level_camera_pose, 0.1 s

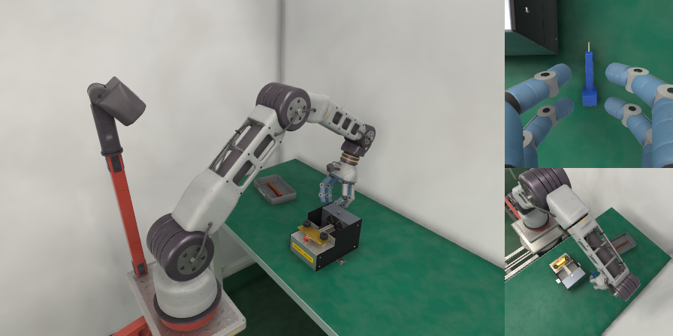R 259 649 978, -32 92 -21, -56 0 83, 31, tips 19 -23 147, 18 23 147, -18 23 147, -18 -23 147. Base. Camera 715, -1 46 89, 100 3 0
R565662494468592479444500583031t500500500i500500500m500500500r500500500 B500500500

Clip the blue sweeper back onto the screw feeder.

R564668494467592478444500583031
